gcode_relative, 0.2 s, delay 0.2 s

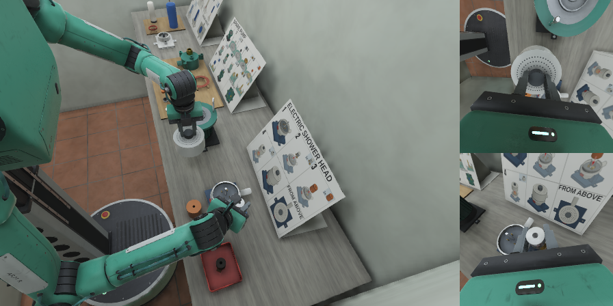R 576 -214 153, 64 51 -57, 63 -78 1, 31. L 456 63 222, 0 -1 -100, 100 -8 0, 33. Base. Camera 423 -547 915, 18 57 -81, 96 -26 3

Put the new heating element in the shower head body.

T1 G91 G1 X-4.9 Y35.8 Z-6.1 A-0.1 B0.1 C2.9 S1.1
T2 G91 G1 X0.1 Y0.3 Z-0.1 A0.0 B0.0 C0.0 S0.0
